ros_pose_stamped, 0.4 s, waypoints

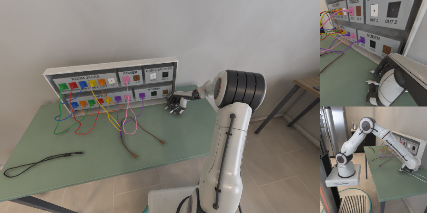R 635 11 10, -24 46 -85, 84 54 5, 12, tips 24 43 155, 25 91 156, 9 62 105, -14 57 94, -30 56 84. Base. Camera 23 148 660, 71 -7 -70, -10 -100 0
pose: {position: {x: 0.6348, y: 0.0109, z: 0.0095}, orientation: {x: -0.456, y: -0.847, z: -0.151, w: 0.226}}
gripper: {position: 0.0119}
thumb: {thumb_x: 0.0242, thumb_y: 0.0429, thumb_z: 0.1546}
index: {index_x: 0.0250, index_y: 0.0907, index_z: 0.1562}
middle: {middle_x: 0.0087, middle_y: 0.0617, middle_z: 0.1051}
ring: {ring_x: -0.0139, ring_y: 0.0572, ring_z: 0.0937}
little: {little_x: -0.0304, little_y: 0.0557, little_z: 0.0841}
base: {forward: 0.0000, left: 0.0000, turn_left: 0.000}

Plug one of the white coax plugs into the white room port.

pose: {position: {x: 0.6352, y: 0.0111, z: -0.0021}, orientation: {x: -0.457, y: -0.847, z: -0.152, w: 0.225}}
thumb: {thumb_x: 0.0243, thumb_y: 0.0430, thumb_z: 0.1546}
index: {index_x: 0.0250, index_y: 0.0905, index_z: 0.1561}
middle: {middle_x: 0.0083, middle_y: 0.0619, middle_z: 0.1048}
ring: {ring_x: -0.0140, ring_y: 0.0572, ring_z: 0.0932}
little: {little_x: -0.0301, little_y: 0.0557, little_z: 0.0833}
base: {forward: 0.0000, left: 0.0001, turn_left: 0.000}
